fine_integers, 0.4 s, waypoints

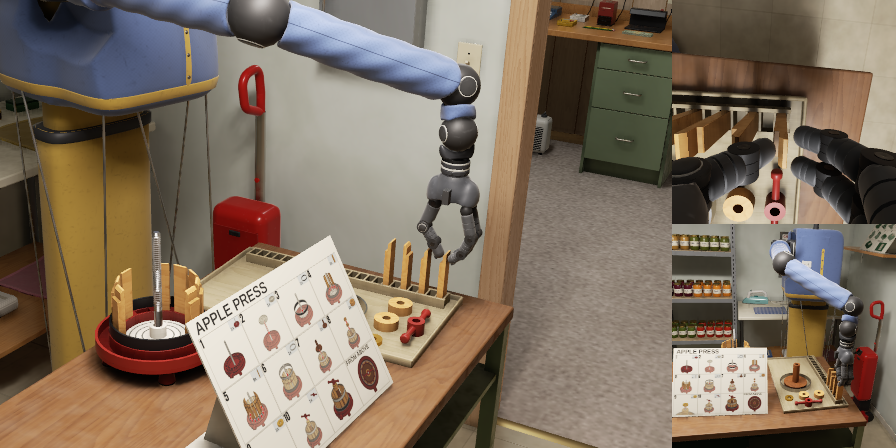R 909 128 134, 0 1 -100, 97 25 0, 14, tips 0 -19 176, 15 18 178, -15 18 178. Camera 1909 -1496 948, -58 72 -37, 77 64 5
90914,12780,13385,-19198,-24807,-102,1442,0,-1919,17620,1517,1794,17783,-1517,1750,17762

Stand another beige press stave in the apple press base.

90935,12724,13090,-19203,-24820,-123,1127,0,-1719,17620,1517,1494,17783,-1517,1550,17762
